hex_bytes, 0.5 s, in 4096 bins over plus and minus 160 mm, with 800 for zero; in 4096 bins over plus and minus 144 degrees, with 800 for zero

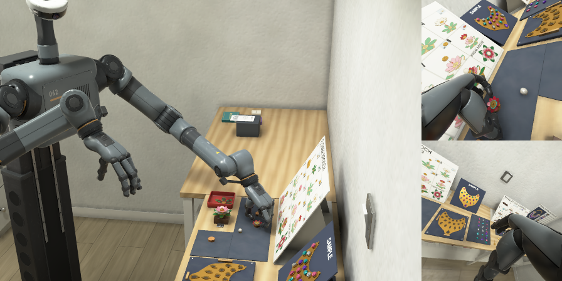R -251 611 1215, 0 100 0, 84 0 -55, 96, tips 17 -13 122, 29 106 123, 6 107 125, -18 107 121. L 147 957 1568, -1 100 1, -68 -1 73, 24, tips 18 -18 107, 27 -74 108, 6 -44 74, -13 -40 66. Base. Camera 967, -1 38 92, 100 2 0

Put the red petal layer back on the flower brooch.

8008008008008008000008008008008008008008008008008008008008017FB8048017FD804D298027BF8037FE84280B800800800800800800800800800
